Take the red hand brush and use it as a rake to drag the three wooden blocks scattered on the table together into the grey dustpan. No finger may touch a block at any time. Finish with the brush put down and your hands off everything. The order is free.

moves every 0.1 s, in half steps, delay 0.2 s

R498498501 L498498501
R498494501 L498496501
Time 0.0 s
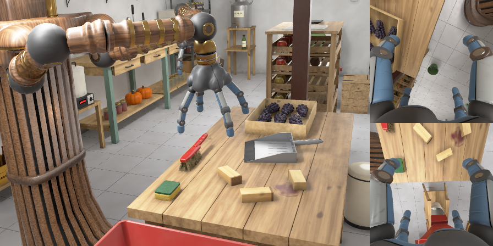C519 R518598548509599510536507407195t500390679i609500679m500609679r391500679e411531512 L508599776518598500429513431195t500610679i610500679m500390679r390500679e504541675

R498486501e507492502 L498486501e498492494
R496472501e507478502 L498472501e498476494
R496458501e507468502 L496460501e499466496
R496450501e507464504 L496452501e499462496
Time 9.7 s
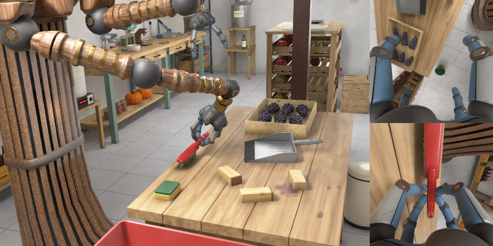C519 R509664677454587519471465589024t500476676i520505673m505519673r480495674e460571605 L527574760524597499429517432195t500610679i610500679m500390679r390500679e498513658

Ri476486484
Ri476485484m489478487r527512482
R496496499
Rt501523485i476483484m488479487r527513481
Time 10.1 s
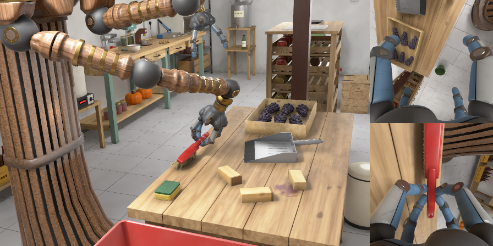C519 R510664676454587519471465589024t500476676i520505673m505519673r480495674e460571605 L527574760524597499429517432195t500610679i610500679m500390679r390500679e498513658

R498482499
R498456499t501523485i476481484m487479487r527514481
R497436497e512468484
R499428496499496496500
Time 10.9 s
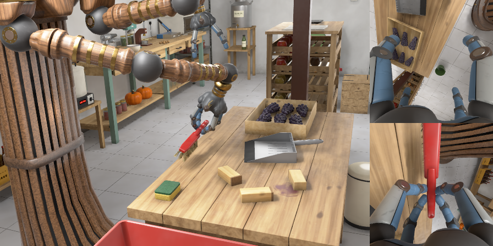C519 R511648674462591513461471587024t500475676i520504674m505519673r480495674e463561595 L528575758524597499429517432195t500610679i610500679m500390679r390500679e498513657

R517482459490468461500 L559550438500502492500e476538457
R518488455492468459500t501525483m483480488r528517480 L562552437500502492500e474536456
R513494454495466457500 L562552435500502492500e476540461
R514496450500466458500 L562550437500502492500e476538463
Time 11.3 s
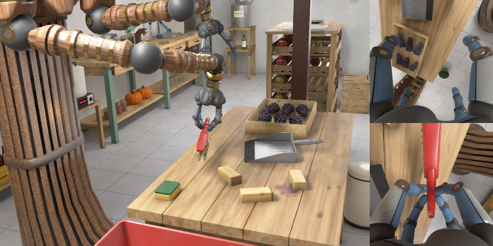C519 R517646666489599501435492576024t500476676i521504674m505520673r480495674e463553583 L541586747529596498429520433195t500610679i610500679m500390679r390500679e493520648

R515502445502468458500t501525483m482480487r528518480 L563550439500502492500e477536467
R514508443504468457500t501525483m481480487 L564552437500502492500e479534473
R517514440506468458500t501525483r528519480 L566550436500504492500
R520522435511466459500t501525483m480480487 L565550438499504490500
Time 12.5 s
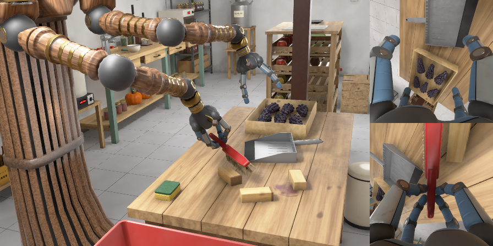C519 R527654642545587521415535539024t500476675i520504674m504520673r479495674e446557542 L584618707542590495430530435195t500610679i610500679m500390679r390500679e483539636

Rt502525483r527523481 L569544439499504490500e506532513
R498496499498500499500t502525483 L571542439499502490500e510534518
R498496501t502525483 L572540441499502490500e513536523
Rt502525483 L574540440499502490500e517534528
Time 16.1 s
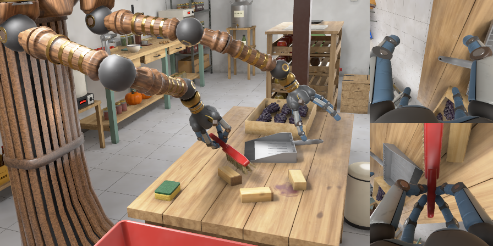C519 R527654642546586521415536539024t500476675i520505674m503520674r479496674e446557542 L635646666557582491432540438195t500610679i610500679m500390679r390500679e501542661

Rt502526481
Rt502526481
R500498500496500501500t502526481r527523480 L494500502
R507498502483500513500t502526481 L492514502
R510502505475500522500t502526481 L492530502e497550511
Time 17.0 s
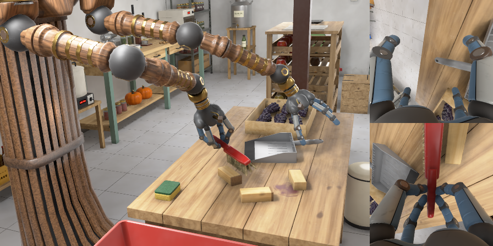C519 R529658642534593510411529535024t500476675i520505674m503520674r479496674e453553553 L634654667556582491432540438195t500610679i610500679m500390679r390500679e501549662

R474514485502520491500t502525482e488524489 L489518499
R493506490502538491500t502525482 L492512500
R505500496501548491500t502525482 L494506502
R512500498500552492500t502525482 L495504504
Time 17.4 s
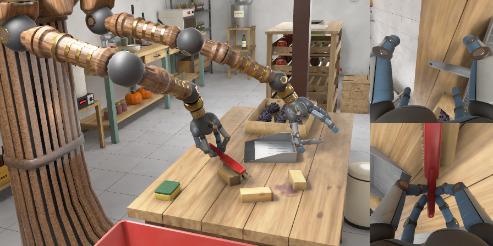C519 R525664640538592509414531541024t500476675i520505674m503520674r479496674e451557550 L633659666557582491432540438195t500610679i610500679m500390679r390500679e500553664

R513500496497552490500t502525482
R511500495497552490500t502525482
R510498493498554492500t502525482e513524548
R510498493498554494500t502525482
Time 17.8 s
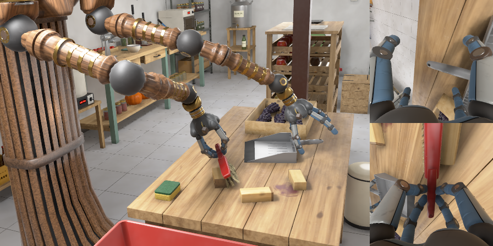C519 R528664638544589492441536572024t500476675i520505674m503520674r479496674e452566558 L633661667557582491432540438195t500610679i610500679m500390679r390500679e501554664

R512498490496554495500t502525482
R509500489497552497500t502525482
R509496487498552501500t502525482
R508494485501552504500t502525482e511512551
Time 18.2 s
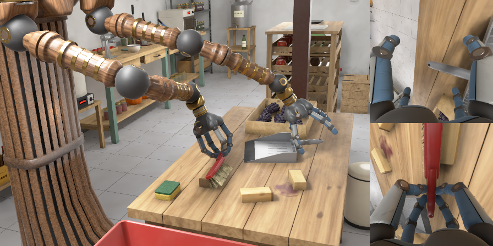C519 R531665635541588474476538589024t500476675i520505674m503520674r479496674e454571568 L633661667557582491432540438195t500610679i610500679m500390679r390500679e500554664

R509492483506548506500t502525482e510506539
R511490480512544513500t502525482e503504524
R510486478523536520500t502525482e497506505
R509486474532528524500t502525482e491506484
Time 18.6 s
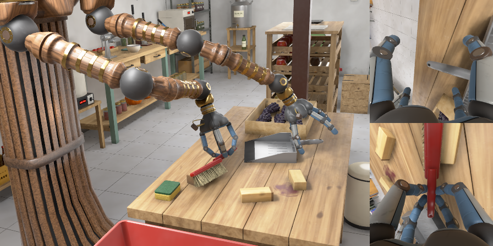C519 R533664632525590465509534594024t500476675i520505674m503520674r479496674e455573575 L633661667557582491432540438195t500610679i610500679m500390679r390500679e500554664

R508488470539526524500t502525482e489508476
R507488469541526523500t502525482e486512475
R504490465542526521500t502525482e484516474
R502494464541526519500t502525482e479520473
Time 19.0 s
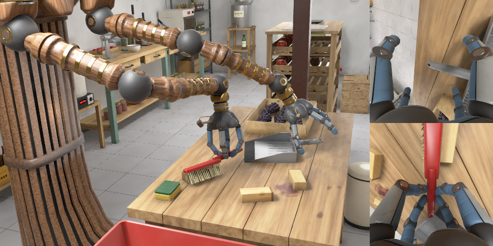C519 R534662627503599486527513595024t500476675i520505674m503520674r479496674e453575569 L633661667557582491432540438195t500610679i610500679m500390679r390500679e500554664

R499496463543526516500t502525482e477522472
R497498461544526514500t502525482
R494498458545526511500t502525482
R489504457545526509500t502525482
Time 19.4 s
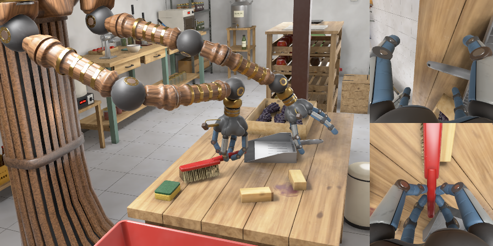C519 R535662621491599514543491590024t500476675i520505674m504520674r479496674e448579563 L633661667557582491432540438195t500610679i610500679m500390679r390500679e500554664

R487508458544526508500t502525482
R482508462542528506500t502525482
R471504473528538502500t502525482
R461500483511548501500t502525482m477477484e410562452
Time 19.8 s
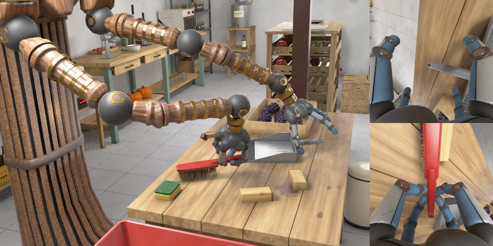C519 R534662614491587548560466572024t500476675i520505674m504520674r479496674e438589555 L633661667557582491432540438195t500610679i610500679m500390679r390500679e500554664

R457498488502552501500t502525482e404562458
R456498493502552499500t502525482e404562473
R455500497502552501500t502525482e405564489
R462498505502548501500t502525482e420556505
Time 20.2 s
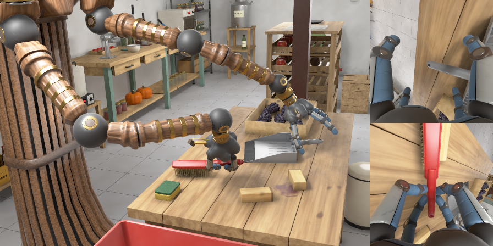C519 R526663609513580558582458540024t500476675i520505674m504521674r479496674e412607543 L633661666557582491432540438195t500610679i610500679m500390679r390500679e500554664

R488498529502534501500t502525482e466534519 L496498501
R517498549502518501500t502525482e514508525
R536500564502508501500t502525482i476476483e548490527
R547500571t502525482e561482529 L497498503
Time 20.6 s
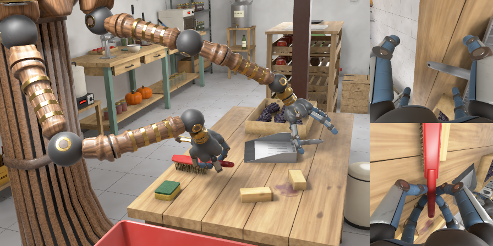C519 R522663612531579553589457513024t500476675i520505674m504521674r479496674e402616546 L633661666557582491432540438195t500610679i610500679m500390679r390500679e500554664

R547498573502500499500t502525482e567480534
R545496572t502525482e563478535
R542494571503502497500t502525482e557480537
R532496563503508497500t502525482e540490536
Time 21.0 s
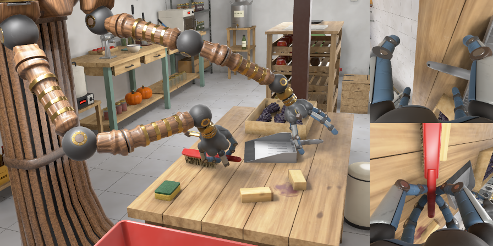C519 R533664627532579552590457511024t500476675i520505674m504521674r479496674e415612553 L633661667557582491432540438195t500610679i610500679m500390679r390500679e501554664

R501498539502528499500t502525482e491520526
R471498521502546499500t502525482e446550523 L496496499
R455496518503552497500t502525482e430562532
R456496520501554498500t502525482
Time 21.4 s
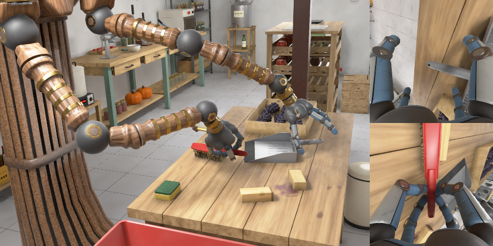C519 R537664638539578548590456498024t500476675i520505674m504521674r479496674e413616559 L634661667557582491432540438195t500610679i610500679m500390679r390500679e500554664

R461496522502554499500t502525482
R467498529502554499500t502525482 L497498503
R470498532502554499500t502525482 L497498503
R471498534500554500500t502525482e486524563
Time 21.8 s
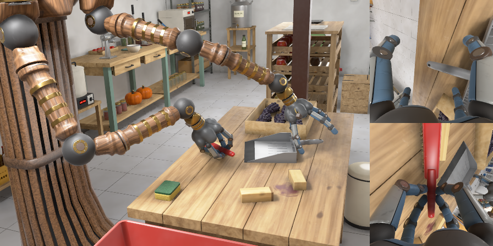C519 R529663642556577530581455463024t500476675i520505674m504521674r479496674e400629571 L633661666557582491432540438195t500610679i610500679m500390679r390500679e500554665

R474498533500554500500t502525482e504512555
R487496531499550498500t502525482e523500547
R513496523500538500500t502525482e547484532
R540492513502524499500t503525482e565472516
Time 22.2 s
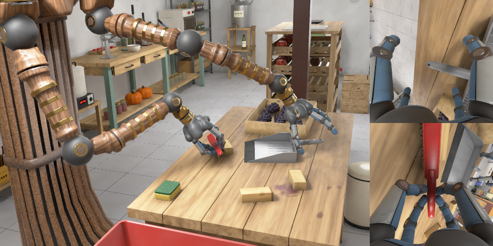C519 R525663649563577506560455434024t500476675i520505674m504521674r479496674e400632584 L633661667557582491432540438195t500610679i610500679m500390679r390500679e501554665

R556490500502514499500t503525482e566466505
R561490494502506499500t503525483e561464500 L496496499
R566492490t503525483e556464498
R567494488t503525482m477476483e554464498
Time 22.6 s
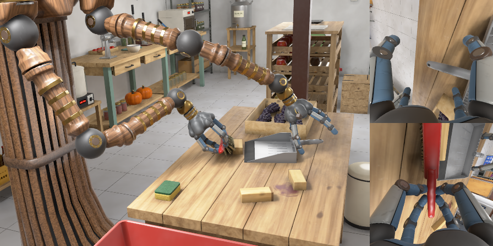C519 R534663651563577495549455425024t500476675i520505674m504521674r479497674e414625587 L633661667557582491432540438195t500610679i610500679m500390679r390500679e501554664

R567496486t503525483e552464501
R560496490t503525483r526522481e547464504
R551496491t503525483e539468505
R543496491t503525483e533472505
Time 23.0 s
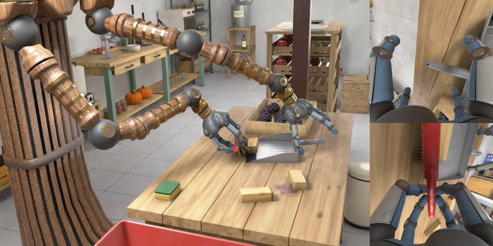C519 R549662648563577494548455425025t500477675i521505674m504521674r479497674e425617587 L633661667557582491432540438195t500609679i610500679m500390679r391500679e500554664

R538496493t503525483
R529494493t503525483
R513496496t503525483
R501496498t503525483
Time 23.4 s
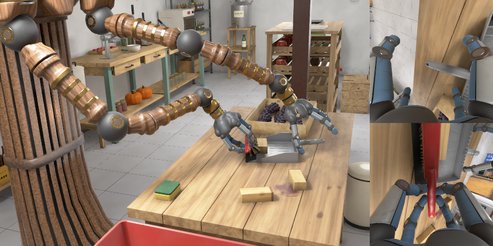C519 R560662647563577495548455425025t500477675i521505674m504521674r479497674e431612589 L633661667557582491432540438195t500609679i610500679m500390679r391500679e500554664

Rt503525483
R498496499504500499500t503525483
Rt503525483
Rt503525483
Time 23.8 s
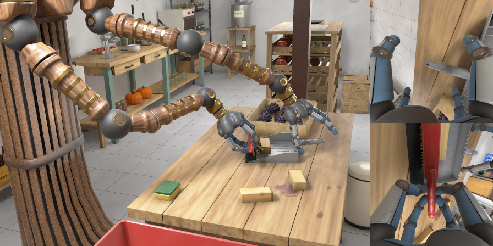C519 R561662647563577495549455425025t500477675i521505674m504521674r479497674e431612589 L633661667557582491432540438195t500609679i610500679m500390679r391500679e500554664

Rt503524483
Rt503524483
Rt503524483 L494494502
R496496499t503525483 L494492502
Rt503524483
Rt503524483i475476482
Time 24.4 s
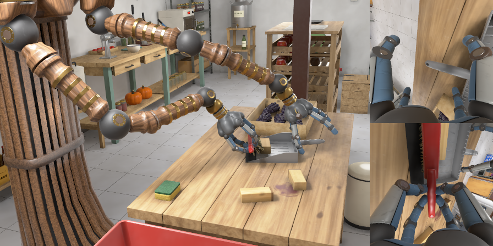C519 R561662647563577496549456425025t500477675i521505674m504521674r479497674e431612589 L633661667557582491432540438195t500609679i610500679m500390679r391500679e500554664

Rt503524483
Rt503524483
R489480499t503524483
R477454501t503524483
R481440493t503524483
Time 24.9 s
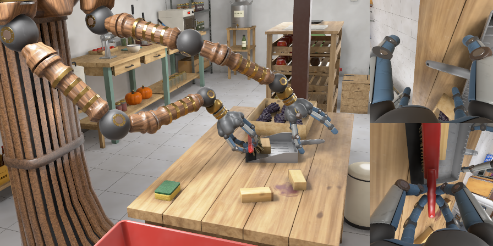C519 R561662647563577495548456425025t500477675i521505674m504521674r479497674e431612589 L633661667557582491432540438195t500609679i610500679m500390679r391500679e500554664

R496444478502502499500t503524483
R515458454501504498500t503524483e513482475
R531474430t503524483m477475482
R538482413501502498500t503524483
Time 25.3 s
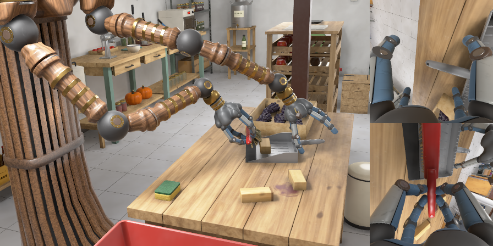C519 R560650642564577495547455424025t500477675i521505674m504521674r479497674e431611584 L633661667557582491432540438195t500609679i610500679m500390679r391500679e500554664

R538484411501504496500t503524483
R536484414501504496500t503524483
R536486414501504496500t503524483e512480469
R538490413501504496500t503524483e513478469
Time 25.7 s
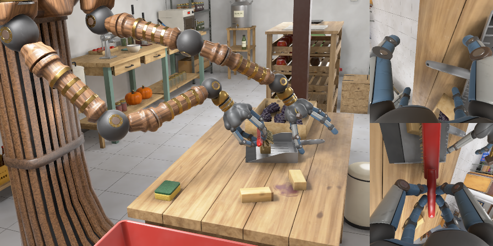C519 R569647623565575493544454423025t500477675i521505674m504521674r479497674e432609578 L633661667557582491432540438195t500609679i610500679m500390679r391500679e500554664

R538494411501504496500t503524483e513478475
R538496411501504496500t503524483e512478478
R536498414501504496500t503524483e514476479
R536500414501502496500t503524483
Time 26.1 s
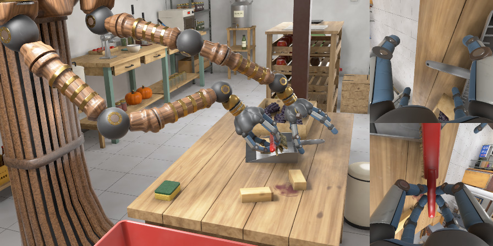C519 R578647604567574491541453422025t500477675i521505674m504521674r479497674e434604572 L633661667557582491432540438195t500609679i610500679m500390679r391500679e500553664

R536502412501502496500t503524483
R536506414501504496500t503524483
R537508416501504496500t503524483
R537512416501504496500t503524483
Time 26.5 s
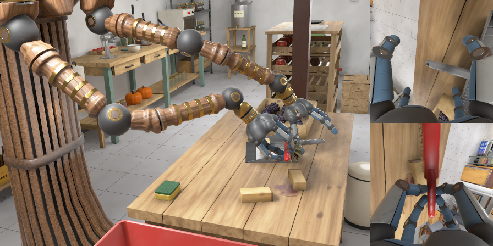C519 R587648585568572489538451421025t500477675i521505674m504521674r479497674e437600568 L633661667557582491432540438195t500609679i610500679m500390679r391500679e500553664

R536518414501504496500t503524483 L494496502
R530522426501502496500t503524483
R521520446501502496500t503524483
R508514472t503524483
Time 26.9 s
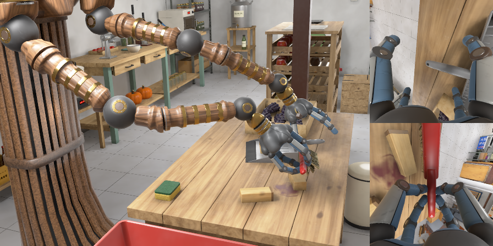C519 R596653567570571487535450421025t500477675i521505674m504521674r479497674e442593567 L633661667557582491432540438195t500609679i610500679m500390679r391500679e500553664

R500502492t503524483
Rt503524483
Rt503524483
Rt503524483
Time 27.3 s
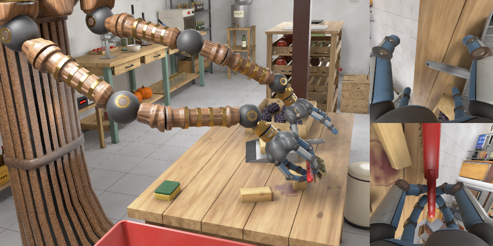C519 R598655563570570486534450420025t500477675i521505674m504521674r479497674e444591568 L633661667557582491432540438195t500609679i610500679m500390679r391500679e500553664

Rt503524483
Rt503524483
R494496502t503524483
Rt503524483
Rt503524483
Rt503524483
Rt503524483
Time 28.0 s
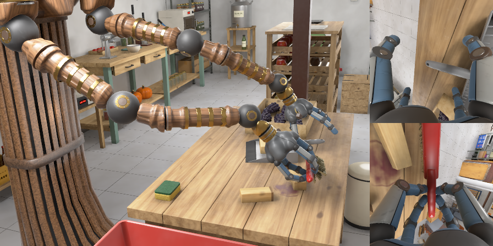C519 R598655563570570486534450421025t500477675i521505674m504521674r479497674e444591568 L633661667557582491432540438195t500609679i610500679m500390679r391500679e500553664

R496502501t503524483
R496524501503500497500t503524483
R492542500506500498500t503524483
R482542503506500506500t503524483
R476526505507500517500t503524483
R471504507510500533500t503524483
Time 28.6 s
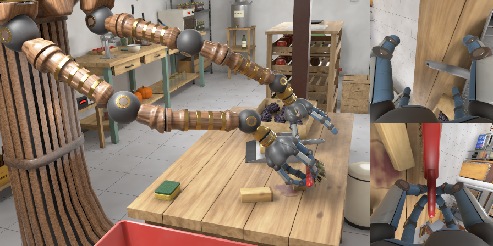C519 R597662563570570487534452419025t500477675i521505674m504521674r479497674e444591571 L633661667557582491432540438195t500609679i610500679m500390679r391500679e500553664

R464486507513502542500t503524483
R454474514515512542500t503524483
R440476516513524536500t503524483
R438482517509530522500t503524483e503494495
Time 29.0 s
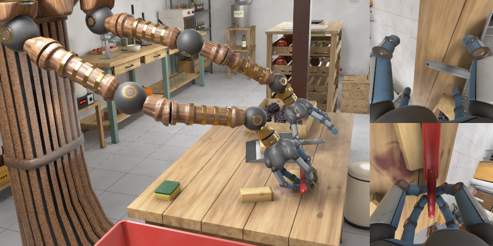C519 R591664564551586492542467416025t500477675i521505674m504521674r479497674e453579576 L633661667557582491432540438195t500609679i610500679m500390679r391500679e500553664

R440490516505532511500t503524483e481524479
R441494514504534505500t503524483e476534482
R437494526502532501500t503524483e470544484
R429496540502528499500t503524483
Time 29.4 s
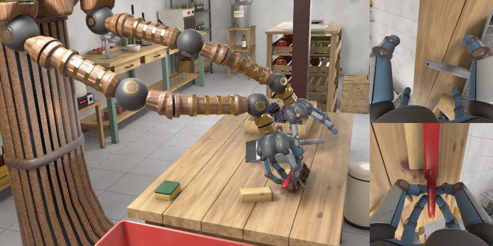C519 R580662568537592488529476408025t500477675i521505674m504521674r479497674e450583572 L633661667557582491432540438195t500609679i610500679m500390679r391500679e500553664

R423500550502520499500t503524483
R423500557499508498500t503524483
R420504560496502493500t503524483
R417510563490500488500t503524483e434570501
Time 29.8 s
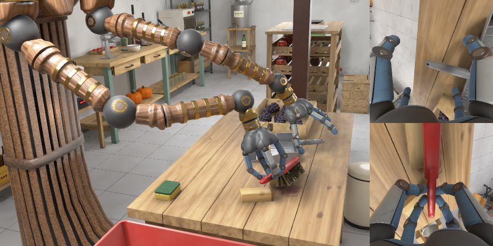C519 R564661577533592481509477403024t500477674i520505674m504521674r479497674e436600567 L633661667557582491432540438195t500609679i610500679m500390679r391500679e500553664

R417510563489500485500t503524483i475476481e433566506
R417506565489500485500t503524483e433562514
R417506565488500483500t503524483e433560520 L494496502
R415506565487500483500t503524484e431558527
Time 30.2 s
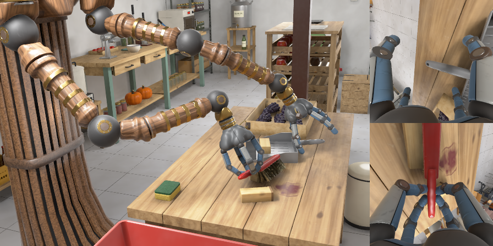C519 R547663590542587474507469405024t500477674i520505674m504521674r479497674e420615568 L633661667557582491432540438195t500609679i610500679m500390679r391500679e500554664

R417504565488500483500t503524484e434552531
R419504564490500486500t503524483e438546531
R422504559493500492500t503524483e449536532
R425502556t503524484e457528530
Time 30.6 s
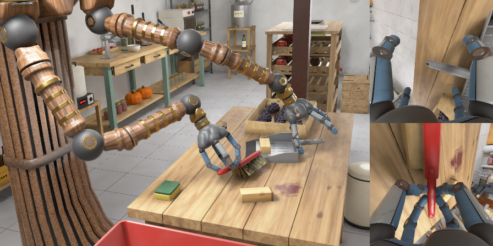C519 R532664602551580468503461408024t500477675i520505674m504521674r479497674e408625572 L633661667557582491432540438195t500609679i610500679m500390679r391500679e500554664

R429498555502502499500t503524484e463524530
R427498556502502501500t503524484e466522531
R429498555503500503500t503524483e467518529
R430496553503500503500t503524484e469516528
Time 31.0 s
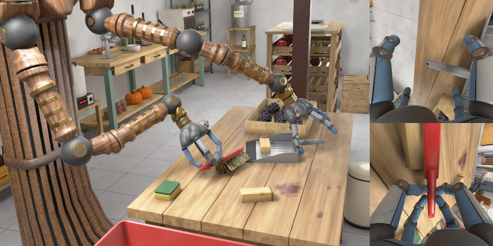C519 R515665616553577465502458409024t500477675i520505674m504521674r479497674e394634581 L633661667557582491432540438195t500609679i610500679m500390679r391500679e500554664

R435496549503500503500t503524484e475514527
R444496542506500505500t503524484
R454496533506500505500t503524484
R463496528504500505500t503524484
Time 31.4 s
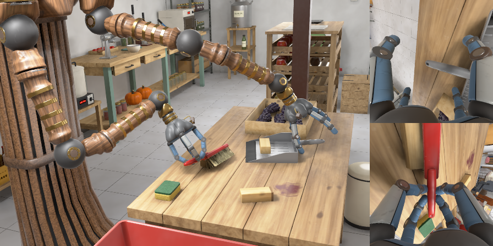C519 R501664627551580467503460408024t500477675i520505674m504521674r479497674e387637587 L633661667557582491432540438195t500609679i610500679m500390679r391500679e500554664

R466496525503500503500t503524483
R469496522505500503500t503524484
R477498515501492498500t503524484e479506506
R488502508496482493500t503524484e449512518
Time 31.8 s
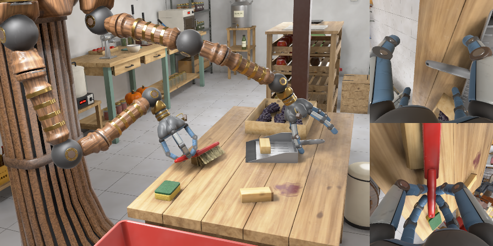C519 R493664633548582469504462407025t500477675i520505674m504521674r479497674e384639591 L633661667557582491432540438195t500609679i610500679m500390679r391500679e501554664

R500488500495482491500t503524484e458510519
R512458492t503524484e511498495
R513438488501496496500t503524484e542488475
R502434493501494498500t503524484e539488476
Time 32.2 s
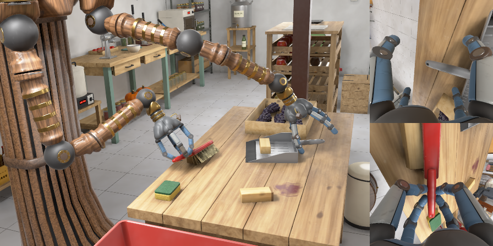C519 R492662635554580472512460409025t500476675i520505674m504521674r479497674e378640592 L633661667557582491432540438195t500609679i610500679m500390679r391500679e500554664

R489450497502488499500t503524484e509496489
R479472500502484499500t503524484e476506505
R475490501499484498500t503524484e460508506
R476494503499484498500t503524484e465506496
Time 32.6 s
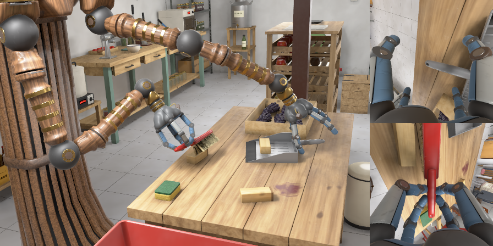C519 R492651634555580476519460410025t500476675i520505674m504521674r479497674e380639590 L633661667556582491432540438195t500609679i610500679m500390679r391500679e501554664

R478494503501484498500t503524484e480500475
R475496501501482498500t503524484e491494450
R468500499502474499500t503524484e502482411
R461504501502466499500t503524484e502472391
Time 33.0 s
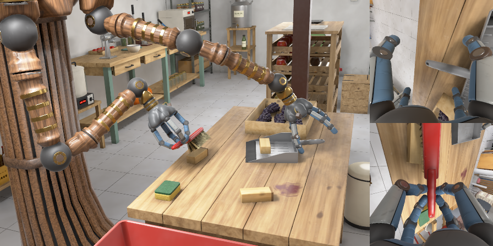C519 R488650635559579483529459414025t500476675i520505674m504521674r479497674e375640584 L633661667557582491432540438195t500609679i610500679m500390679r391500679e501554664

R456506501502464499500t503524484e498468392
R459514502502468501500t503524484e495468407
R468518504502474501500t503524484
R482512501502484501500t503524484
